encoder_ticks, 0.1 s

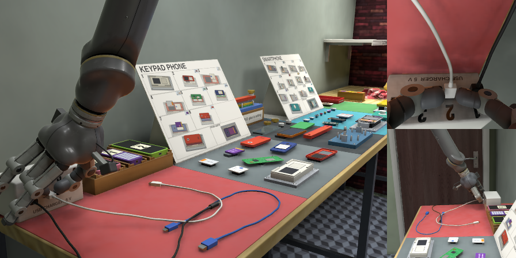R joints -32 60 -11 95 -34 -6 -27, 711 263 873, 49 15 -86, -8 99 12, 12, tips 0 -20 159, 30 95 176, 0 15 161, -30 95 176. Torso joints 896. Camera 52 652 1161, 61 -76 -22, -78 -63 1
1686,2728,1924,3126,1667,1976,1744,12,0,-20,159,30,95,176,0,15,161,-30,95,176,896

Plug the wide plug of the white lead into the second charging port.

1674,2727,1914,3134,1678,1971,1750,17,0,-21,158,30,112,167,0,19,161,-30,111,167,896
